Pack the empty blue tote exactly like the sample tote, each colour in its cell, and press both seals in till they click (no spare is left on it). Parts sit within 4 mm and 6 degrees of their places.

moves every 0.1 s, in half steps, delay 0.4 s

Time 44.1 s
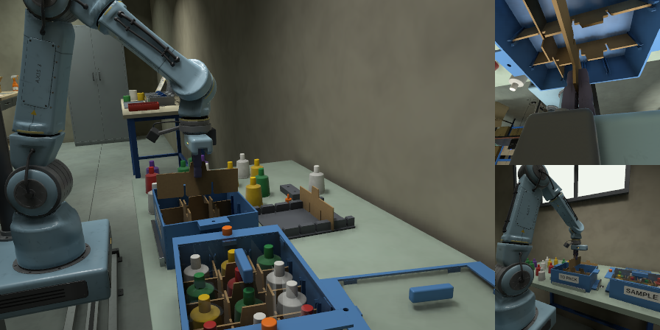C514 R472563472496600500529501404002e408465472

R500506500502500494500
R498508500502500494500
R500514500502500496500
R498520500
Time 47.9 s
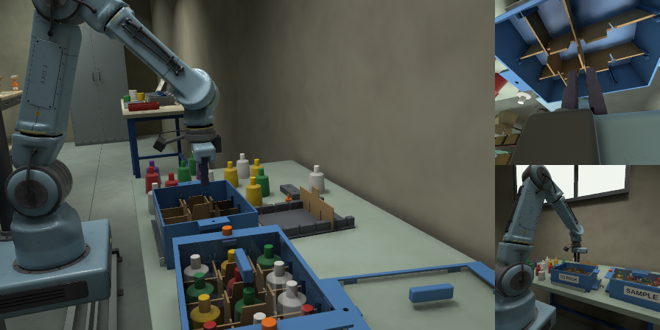C514 R478566474501600501518500402012e411466473

R598518530502562498500
R596514528500560498500
R596516530500560500500
R596518528500562500500
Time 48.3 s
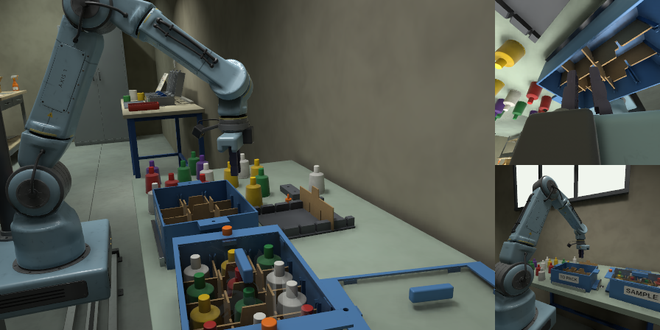C514 R497565480500600500476500403016e427472479

R594516528500560498500
R592514527500558498500
R584514525500552500500
R562512519500538500500
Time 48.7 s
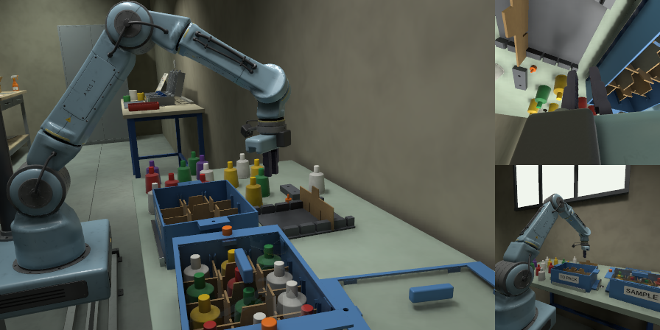C514 R519568487500600500434500424016e444484486

R540508513500526498500
R520502504
hold
R500500500502500500500
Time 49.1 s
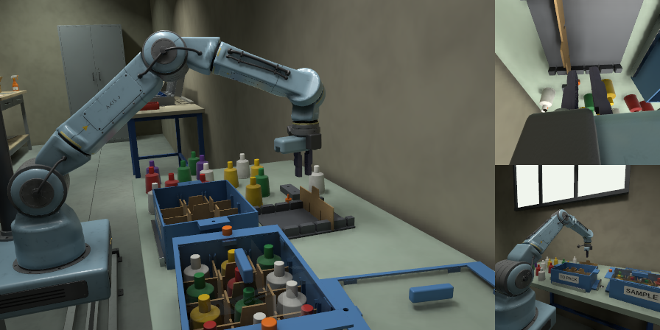C514 R538571493499600500409499459016e459499493

hold
R500502500500500500500
R500516498
R500532500
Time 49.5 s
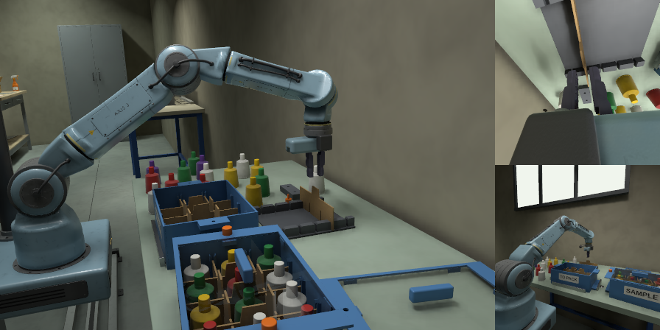C514 R544572494500600500405500470016e464505494

R498544500
R498546500
R500548500
R500546500
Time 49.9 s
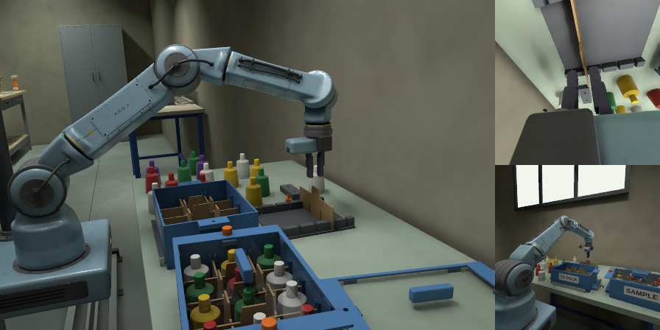C514 R544573494500600500405500470016e464505494

R494532498
R490516496
hold
hold
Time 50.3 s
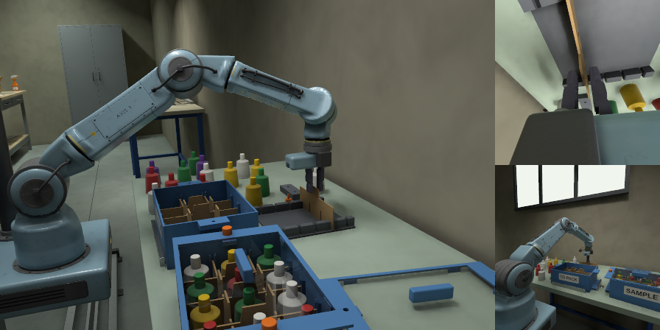C514 R544583494500600500405500470016e466508495

R500500500
R500500500500500500484
hold
hold
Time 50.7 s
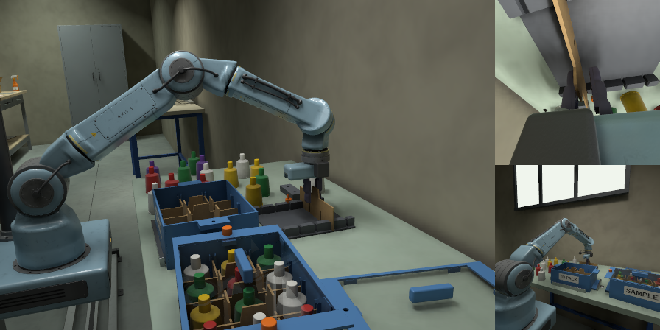C514 R542588494500600500405500470016e466509495

hold
hold
hold
hold
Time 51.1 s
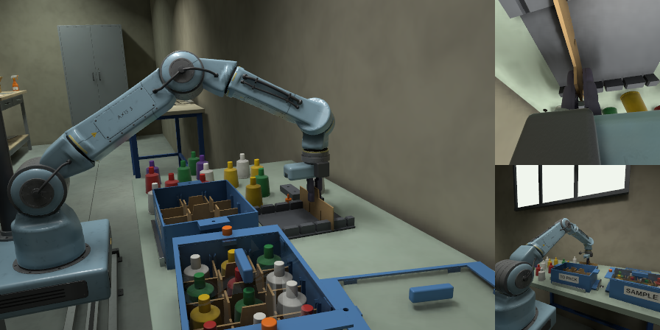C514 R542588494500600500405500470003e466509495

hold
R500478500
R498450500
R494420496500496500500
R484408490500490500500
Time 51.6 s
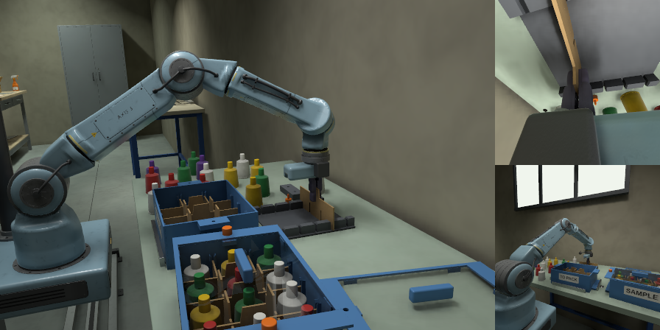C514 R542588494500600500404500470002e466509495

R460418477500472500500
R435442463500454502500
R417466453500442504500
R407484449502436504500
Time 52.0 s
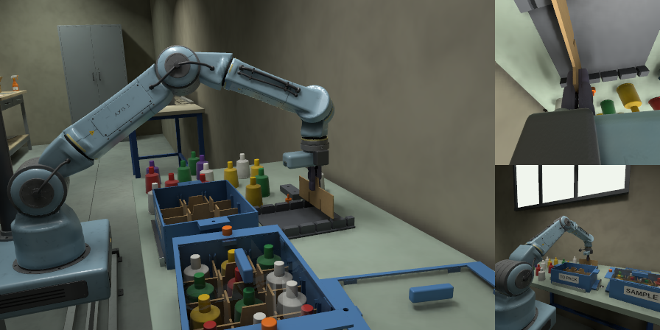C514 R542578494500600500405500469002e463505494

R403492446502434502500
R403492444500434502500
R403490446500434504500
R403492446500432504500
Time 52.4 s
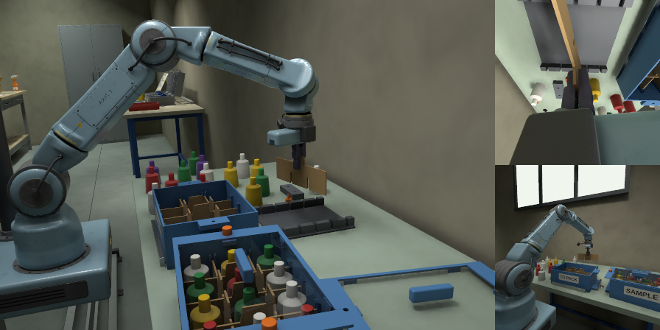C514 R532565488500600500415500447002e451490488

R403492446500434502500
R403494448500434502500
R409496449500436504500
R415500451500440504500
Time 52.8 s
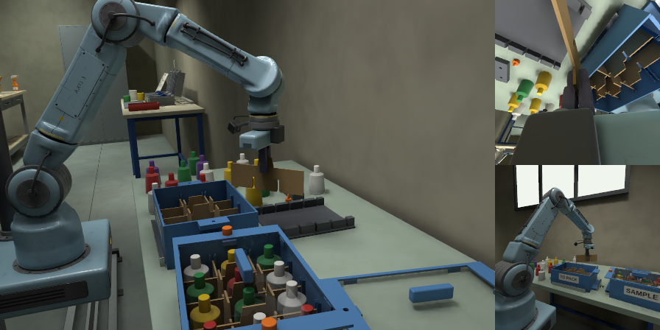C514 R508563474498600501457500410002e435477478

R435504463500456502500
R460508477500472502500
R482506490500486502500
hold
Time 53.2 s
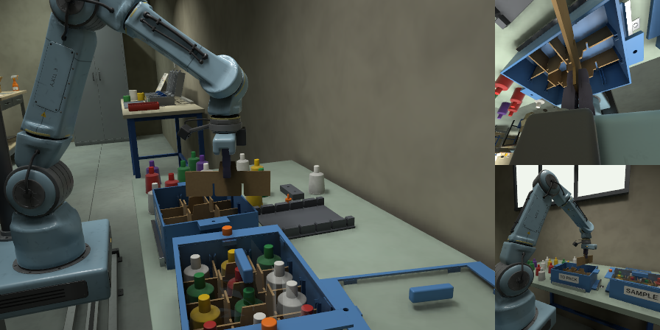C514 R487562463497600500506500400002e419469471

R500500500
hold
hold
hold
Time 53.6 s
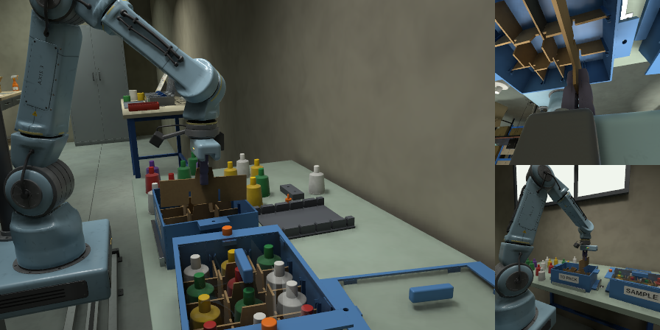C514 R477563457496600500529501404002e412467469

R500508500
R500516500
R502516500500500498500
R504512502
R504508502
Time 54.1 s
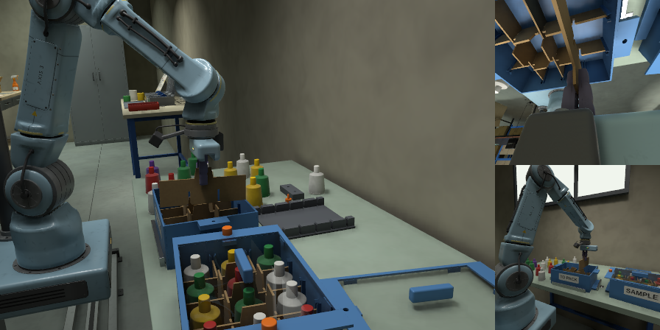C514 R477563457496600500529501404002e413467469

R504506502502500498500
R500506500502500494500
R500508500502500494500
R500514500502500494500
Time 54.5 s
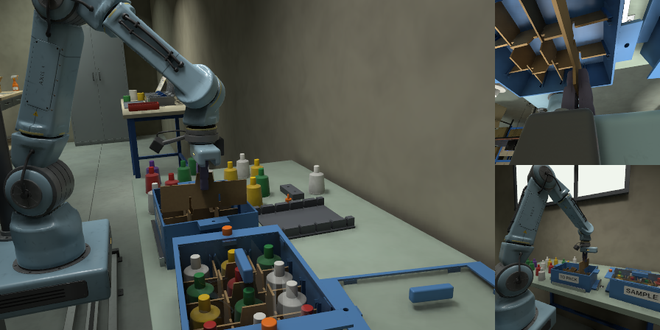C514 R478566457497600500529501404002e414467469

R500518500
R500526500
R500534500
R500540500
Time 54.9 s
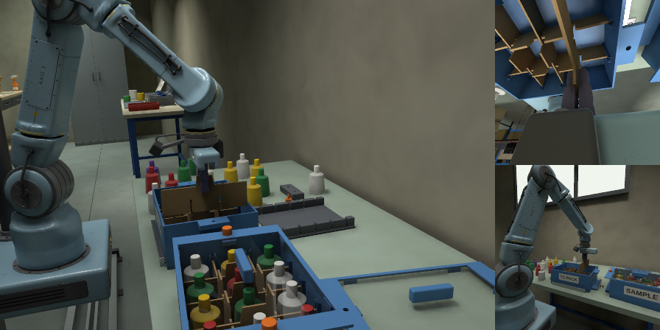C514 R478567457499600501529501404002e414467468

R500542500
R500542500
R500542500
R500542500
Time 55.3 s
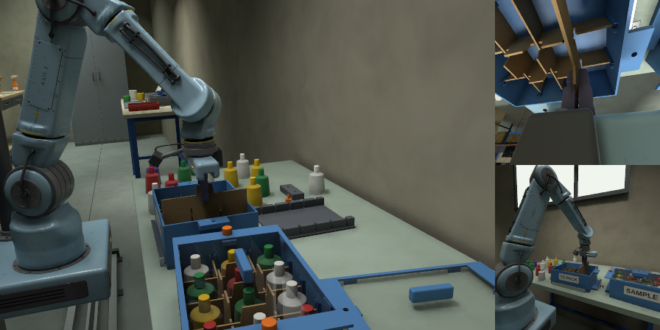C514 R477573457501600501529501404002e417468468

R500536500
R500528500
R500518500
R500508500
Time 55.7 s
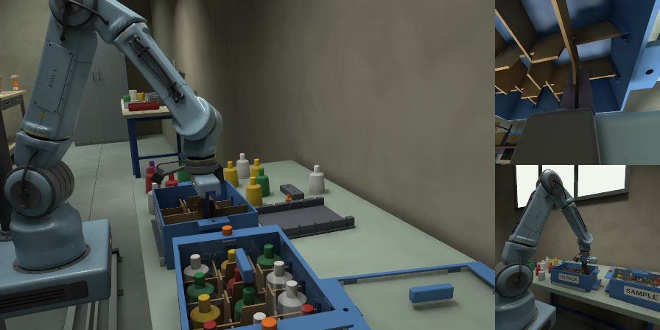C514 R477582457501600501529501404002e424470467

hold
hold
R500500500
hold
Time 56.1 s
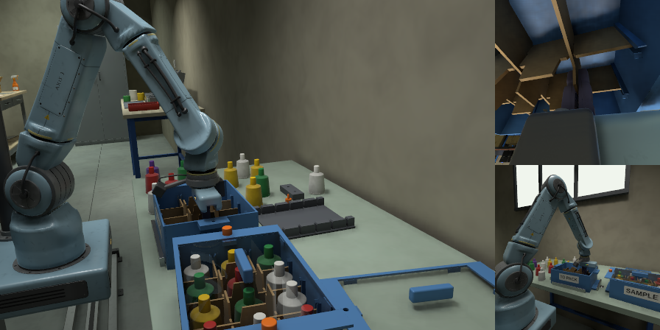C514 R477588457501600501529501404002e428473467

hold
hold
R500500500500500500510
R500500500500500500506
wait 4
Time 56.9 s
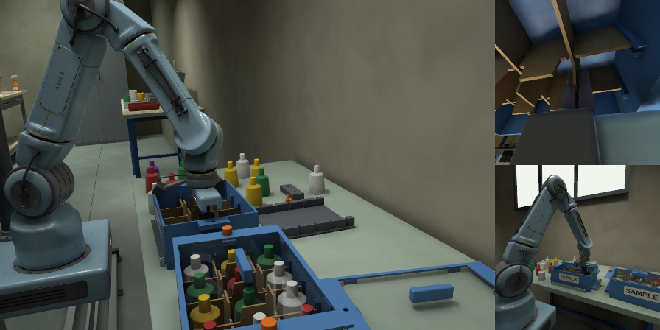C514 R477588457501600501529501404003e428473467

R500482502
R500460506
R500432512
R506416520
R517418544
R525434568500500500518
